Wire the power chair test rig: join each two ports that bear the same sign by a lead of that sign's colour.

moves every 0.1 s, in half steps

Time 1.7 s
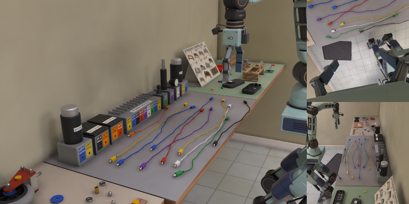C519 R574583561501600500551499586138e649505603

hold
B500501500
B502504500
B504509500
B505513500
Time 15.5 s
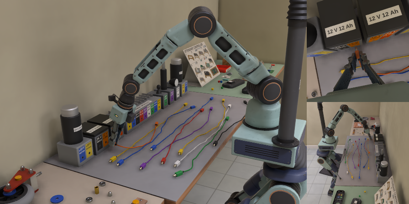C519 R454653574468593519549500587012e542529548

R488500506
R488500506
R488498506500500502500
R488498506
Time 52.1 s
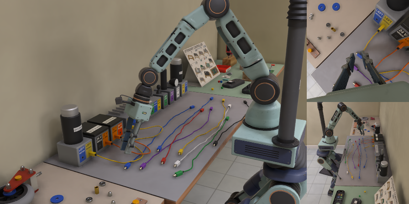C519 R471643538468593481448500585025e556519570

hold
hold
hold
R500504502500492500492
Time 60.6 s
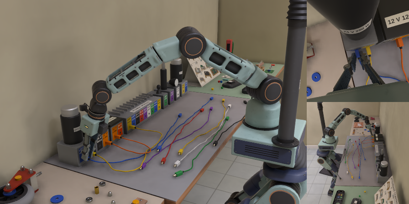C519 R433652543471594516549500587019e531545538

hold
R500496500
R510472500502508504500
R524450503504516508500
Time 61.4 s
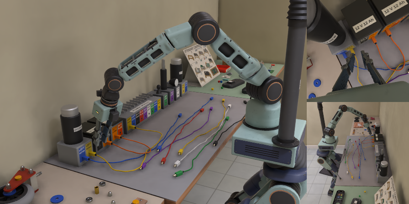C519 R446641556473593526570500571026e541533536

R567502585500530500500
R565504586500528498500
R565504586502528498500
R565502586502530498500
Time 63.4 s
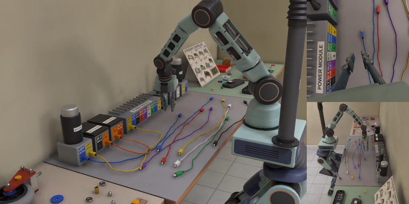C519 R518643649510593535596500472026e549523566

R563502584502528498500
R559502580500526500500
R551502564500520500500
R536500547502516500500
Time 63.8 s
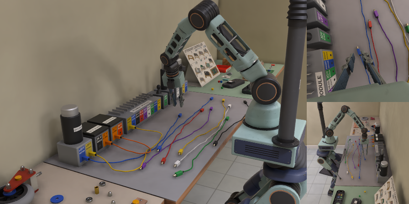C519 R529643665517593533590500455026e547526576

R519500525
hold
hold
hold
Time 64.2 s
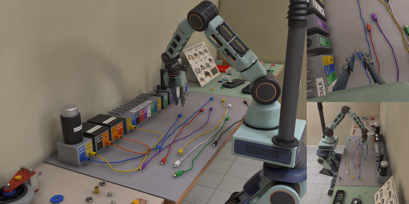C519 R531643667518593533588500453026e547527578

R500522498500492500500
R498544496500484500500
R498556496500484500500
R498556494500486500500
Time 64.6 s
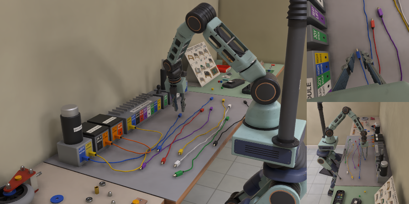C519 R531653666515593535593499462026e545529580

R500546496500490500500
R500532498
R500516500
hold
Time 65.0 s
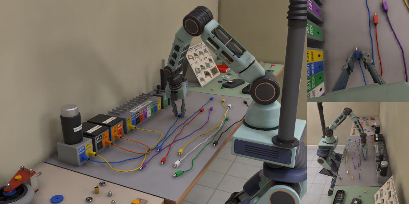C519 R531659666514593535594499465026e543532582

hold
hold
R500500500500500500474
hold
hold
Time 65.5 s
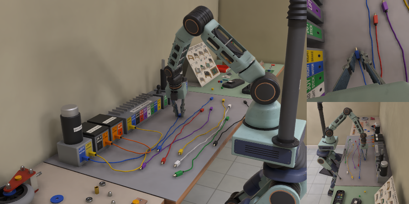C519 R531658666514593535594499465014e543532582

hold
hold
hold
hold
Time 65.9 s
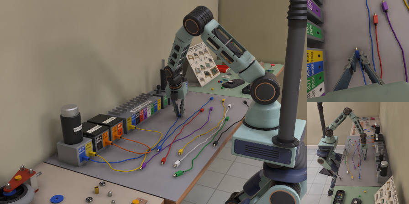C519 R531658666514593535594499465012e543532582

hold
hold
hold
R498472498500490500500
R496448494500478500500
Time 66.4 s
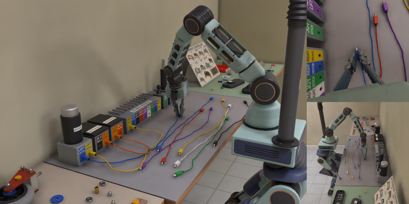C519 R530656666513593535595499468012e544530581

R487442482500470502500
R477454473500466500500
R465468463500464500500
R460482455500462500500
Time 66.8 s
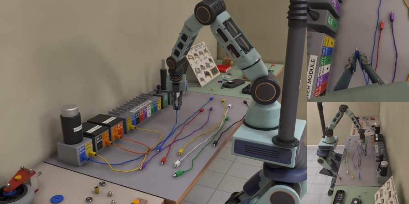C519 R526646660503593537600500492012e554521577

R458492452500462500500
R454496450500462500500
R452498452500464500500
R454496450498462500500
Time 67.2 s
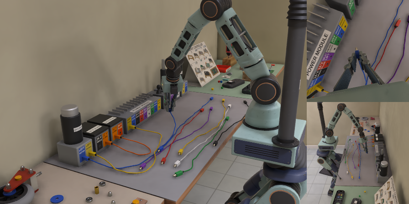C519 R516645649492593537598500521012e559517574

R454496450498462500500
R454496450500462500500
R454498450500462500500
R452496448498462500500
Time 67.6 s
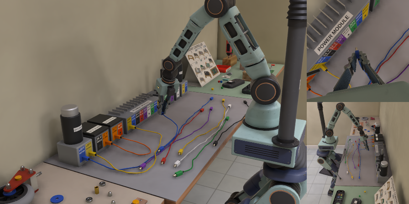C519 R506644638482593533588499548012e562515573

R454496450498464500500
R454498452500464500500
R452500454500462502500
R452504456500462502500
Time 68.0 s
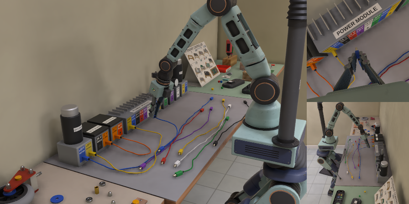C519 R496644628474593527571500571012e564515574

R451516464498464500500
R451528474498468500500
R462536491500476500500
R474536501500484502500
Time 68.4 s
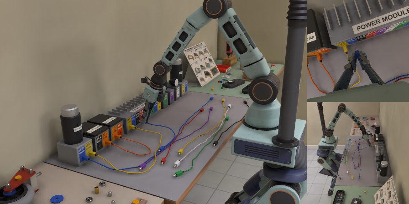C519 R486649622469593520552500585012e560518581

R484522505
hold
R500500500500500500500
hold
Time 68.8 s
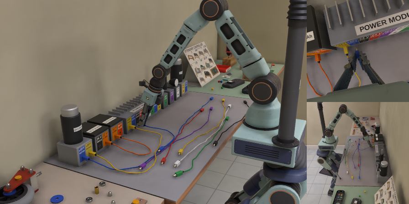C519 R484652623467593518549500587012e558520584

R500500500
hold
R500498500
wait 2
R490500502
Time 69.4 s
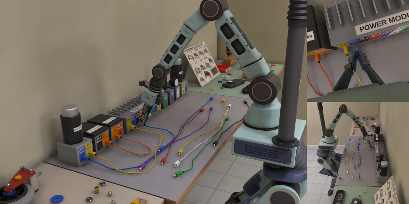C519 R484652623467593518549500587012e558520584

R480500505
R480500507
R486500507
R488500506
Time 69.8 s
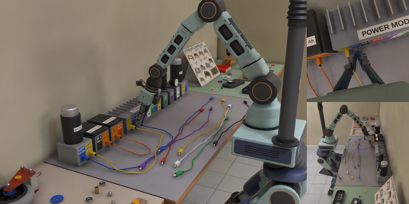C519 R480652624468593518549500587012e556522584

R490500506
R492496504
R494494504502500502500
R492496504
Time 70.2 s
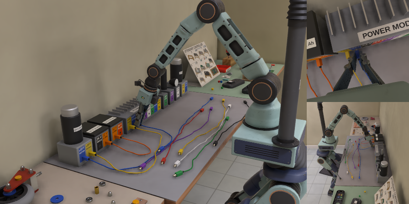C519 R479652624468593518549500587012e555523585

R492498504502500504500
hold
hold
R488498506
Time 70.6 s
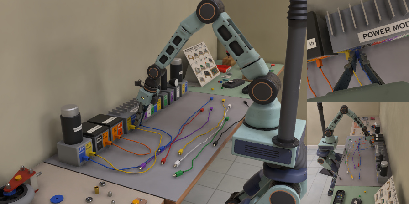C519 R479652625468593518549500587012e555523585

R484498509502500504500
R482498511
R482498511
R480498511502500504500
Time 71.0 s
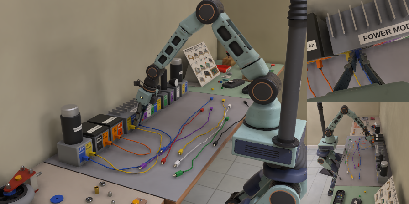C519 R478652625468593518549500587012e554524585

R478498511504500506500
hold
hold
R490500504502500504500
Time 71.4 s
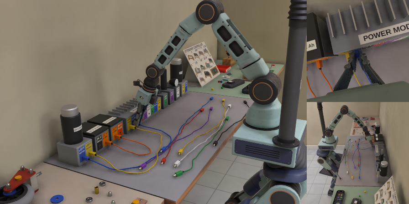C519 R478652625468593518549500587012e554524585

R502500498500500502500
R504500498
hold
hold
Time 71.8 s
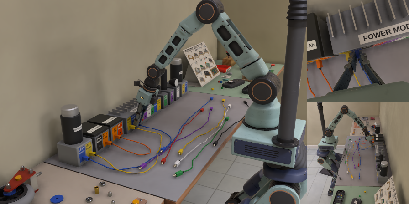C519 R478652625467593518549500587012e555523585

R502498498500500498513
R500498500
hold
R502496500
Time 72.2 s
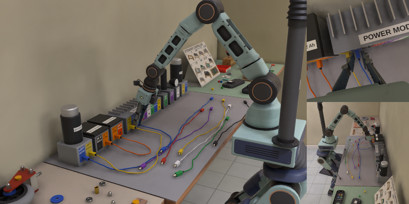C519 R478652625468593518549500587025e555523585

R508478496
R518458489
R535446479
R551446470
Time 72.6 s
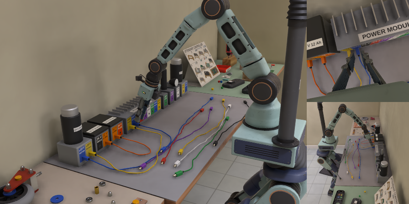C519 R482644623468593518549500587025e561518582

R561452466
R563464466
R555476470
R543484476
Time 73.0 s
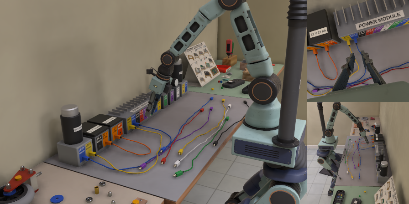C519 R495636616467593519549500587026e575510574

R523492485
hold
hold
hold
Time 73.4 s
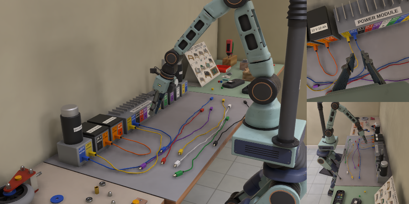C519 R498635614468593518549500587025e577509573

hold
hold
B500499500
B499495500
B498490500
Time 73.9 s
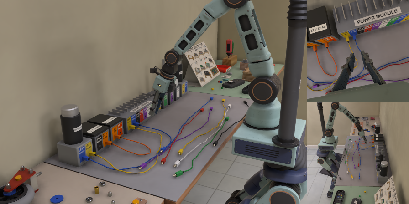C519 R498635615468593518549500587025e578509573

B498485500
B497481500
B496476500
B496472500
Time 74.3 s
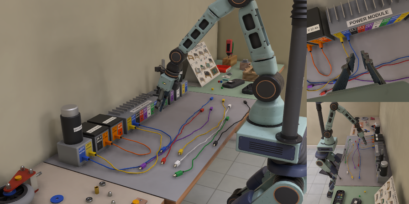C519 R504635622468593518549500587025e583509580

B495469500
B495467500
B494465500
B494464500
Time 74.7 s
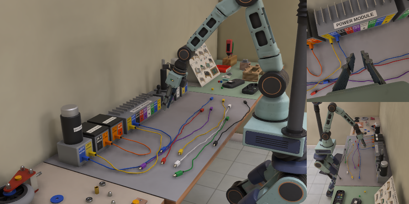C519 R514635634468593518549500587025e592509591

B494464500
B495464500
B495465500
B495466500
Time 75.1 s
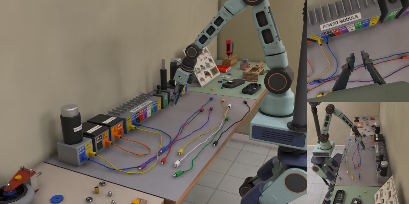C519 R523635646468593518549500587025e602509603

B495468500
R500500500 B495471500
B496475500
B497479500
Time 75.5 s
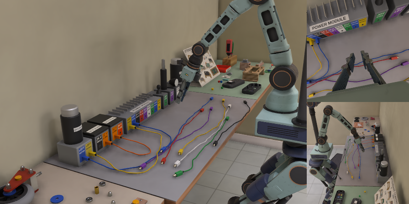C519 R531635656468593518549500587025e610509614

B497483500
B498488500
B499494500
hold
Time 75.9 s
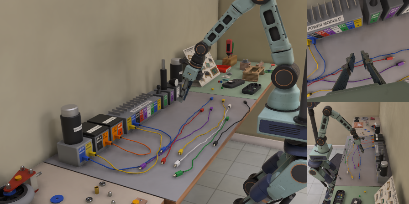C519 R534635659468593518549500587025e614509618

hold
hold
hold
R511502516500510500500
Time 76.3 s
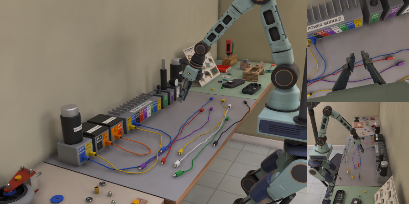C519 R534635659468593519549500587025e613509618

R523504533500520502500
R534506549500528502500
R540506556500534500500
R542508560500536498500
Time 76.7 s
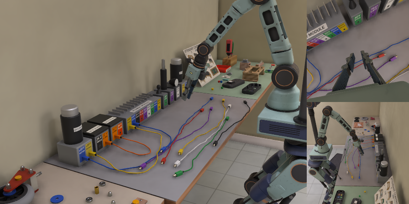C519 R542636670472593525568500574025e613509618

R542508560500536500500
R542506562500536500500
R542506562500536500500
R540506560500536500500
